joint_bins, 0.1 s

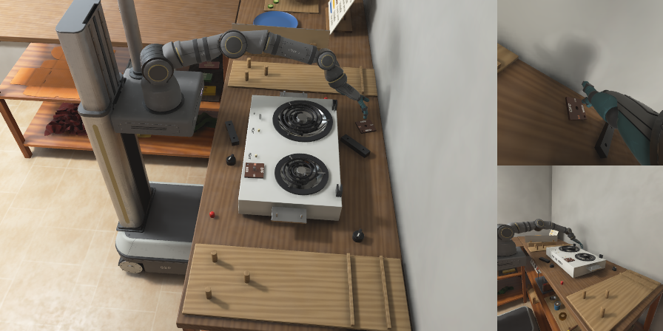R joints -17 72 -29 37 4 41 40, 727 34 47, 4 -2 -100, 89 -45 4, 0, tips 48 86 63, 19 96 101, 4 101 103. Torso joints 551. Base. Camera 472 -1242 1140, -6 67 -74, 100 8 0

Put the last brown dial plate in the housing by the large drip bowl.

128 128 128 128 128 128 128 1 128 128 128 128 128 128 128 128 128 128 128 128 128
